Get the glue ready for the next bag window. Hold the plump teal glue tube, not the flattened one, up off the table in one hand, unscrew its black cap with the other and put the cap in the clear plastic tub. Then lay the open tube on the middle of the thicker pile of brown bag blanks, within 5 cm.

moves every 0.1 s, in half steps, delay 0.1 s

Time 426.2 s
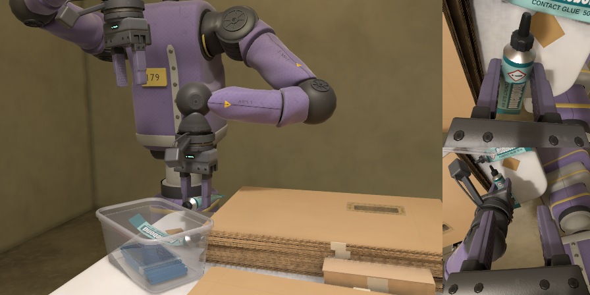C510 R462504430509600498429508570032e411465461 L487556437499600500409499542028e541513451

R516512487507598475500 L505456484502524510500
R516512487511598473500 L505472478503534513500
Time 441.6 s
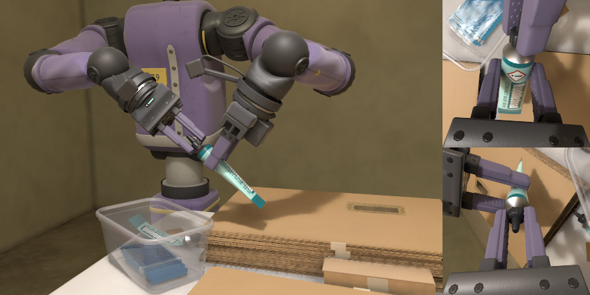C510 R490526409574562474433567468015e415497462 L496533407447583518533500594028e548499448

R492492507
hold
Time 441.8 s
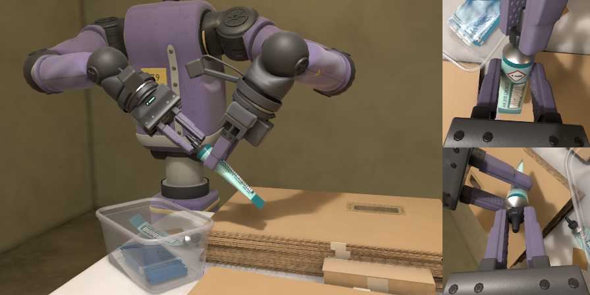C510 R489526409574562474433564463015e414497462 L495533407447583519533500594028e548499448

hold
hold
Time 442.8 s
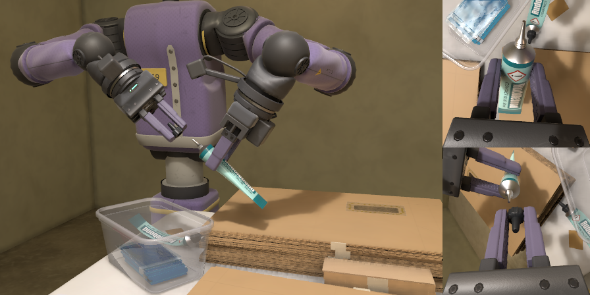C510 R481523411567569474426564480015e408492463 L497534408449584518536502593028e550499449

R478528505546550519500 L554514526484518485500
R476530504545554521500 L563518530482522481500
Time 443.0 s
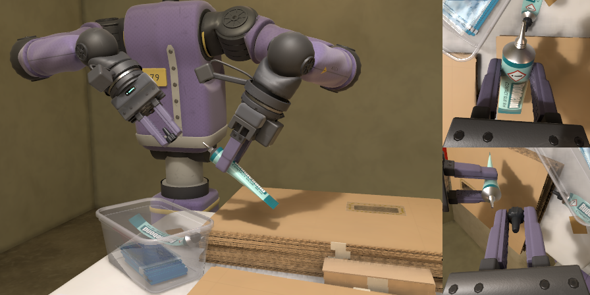C510 R479526411557578475420560505015e410489461 L503535411455588516542505591028e554496452

R475530503542558521500 L566518533481524479500
R475530503538562523500 L566518533484526479500
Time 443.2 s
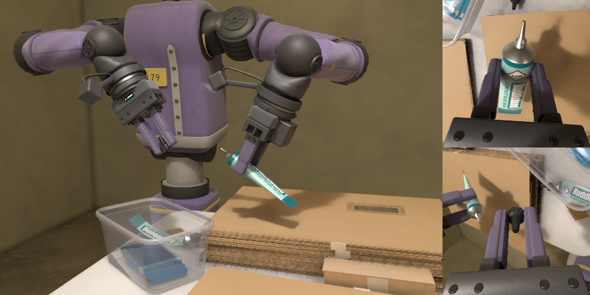C510 R476529411545586478420550532015e413487460 L511538414463592513551508586028e558492456

R473530504534564525500 L566518533485526477500
R473528504530564524500 L567518531485526477500
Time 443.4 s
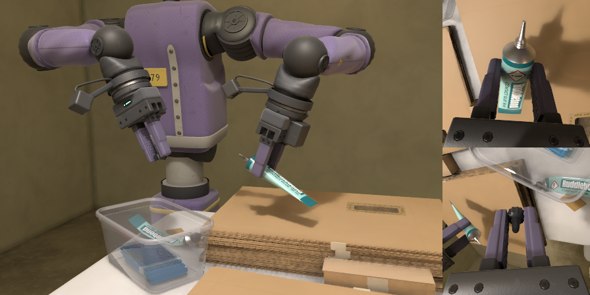C510 R474533411531593480426537557015e417485458 L518540417473596510560508580028e561487460

R475528503524564524500 L567518531486526479500
R479528501520560524500 L567516531486526479500
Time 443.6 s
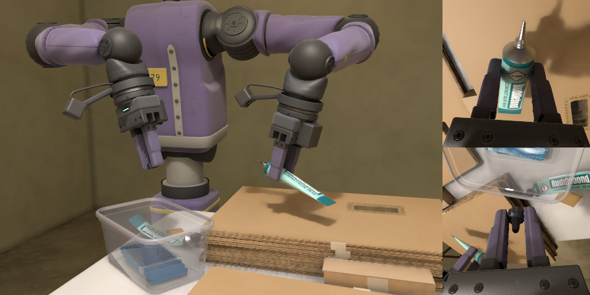C510 R471536411518597483440524576015e421484457 L526542421481598508568507573028e564480463

R487530494513546518500 L565514532488524477500
R493532489506530512500 L559514529491522480500
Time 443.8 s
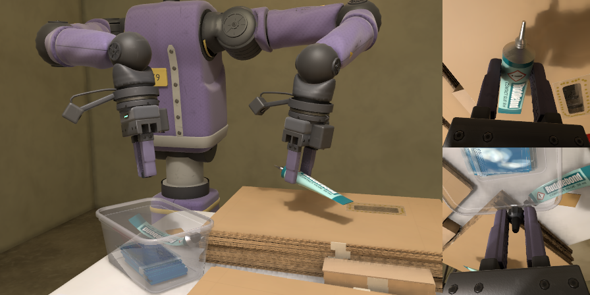C510 R470540410508599487454515587015e426485456 L533544424490599504575505566028e564473466

R499528489502514507500 L544510522494518485500
R501518493 L527504514496512489500
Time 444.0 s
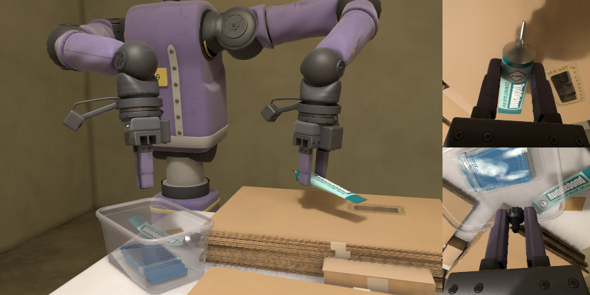C510 R470543409504599488459513590015e430487456 L538546426496600502580502560028e564469467

R501508498498500499500 L512500510
hold
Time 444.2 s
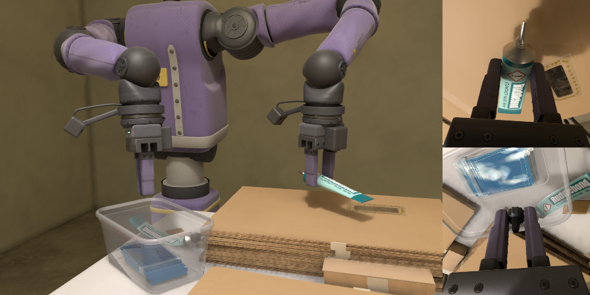C510 R470544408504599487459513590015e432487456 L540546427499600501581500558028e564468467

hold
hold
R497508503 L499498502
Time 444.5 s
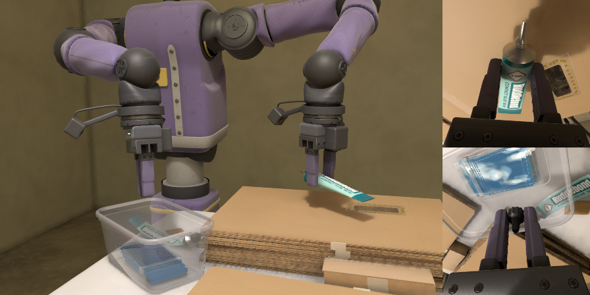C510 R470544408504599487459514590015e432487456 L540546427499600502581500558028e564467467

R497522503
R499536504
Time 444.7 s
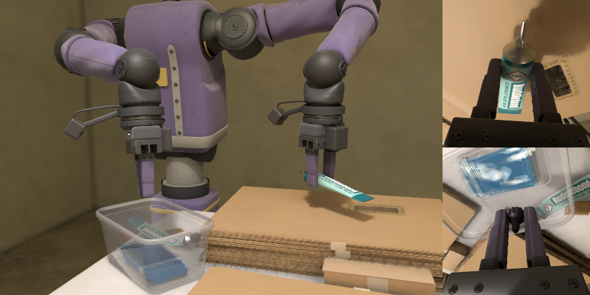C510 R470546408504599487459513590015e432489457 L540546427499600502581500558028e564468467

R499546502500500500500
R499544502
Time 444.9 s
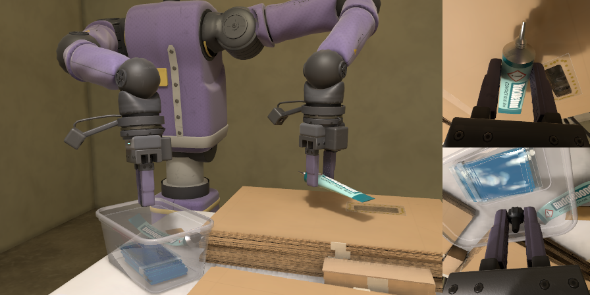C510 R470551407504599487459513590015e435492457 L540546427499600502581500558028e564468467

R500536503
R499530502
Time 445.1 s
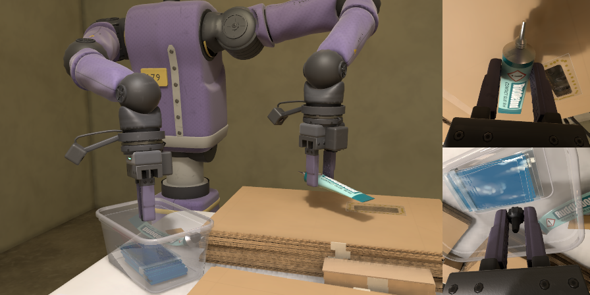C510 R470555407504599488459513590015e436493458 L540546427499600502581500558028e564468467

R497524503
R499518504
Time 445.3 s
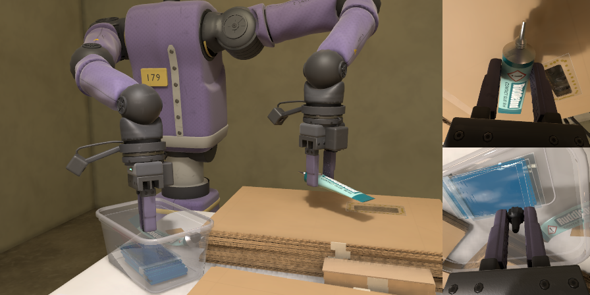C510 R470559407504599488459513590015e439495459 L540546427499600502581500558028e564468467

R498512506500500500510
R498504506500500500508
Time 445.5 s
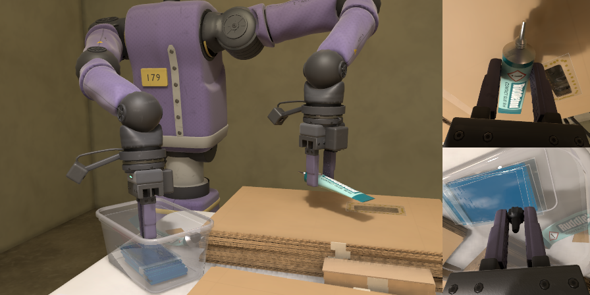C510 R470562406504599488459513590015e442497459 L540546427499600502581500558028e564468467

hold
hold
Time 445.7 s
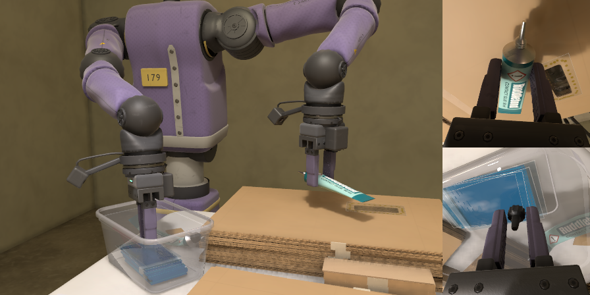C510 R470562406504599488459513590025e442497460 L540546427499600502581500558028e564468467

hold
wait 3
R497496510
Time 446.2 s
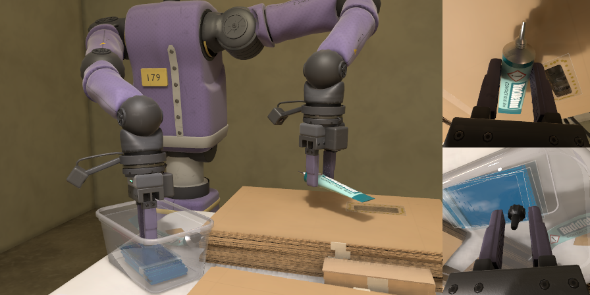C510 R470562406504599488459513590023e442497460 L540546427499600502581500558028e564468467

hold
R497496507
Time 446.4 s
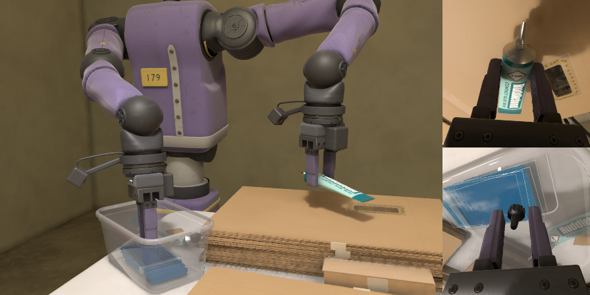C510 R470562407504599488459513590023e441497459 L540546427499600502581500558028e564468467

hold
hold
R497488507 L500504503
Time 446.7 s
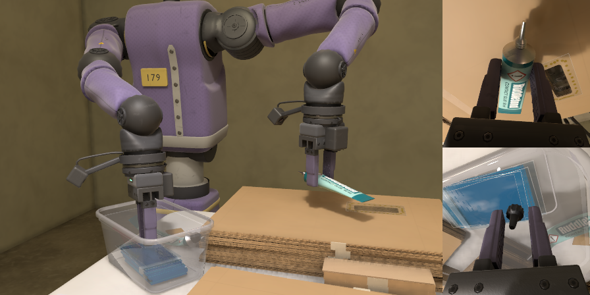C510 R470562407504599488459513590023e441497459 L540546427499600502581500558028e564468467

R497478507 L500510503
R497466510 L499516504498500499500
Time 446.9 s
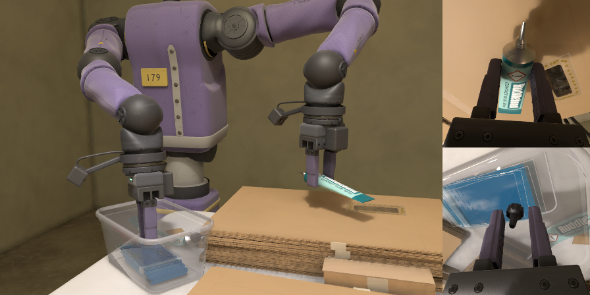C510 R470560407504599488459513590023e439496459 L540547427499600502581500558028e564469467

R497452510 L501522506
R496440512 L501524506
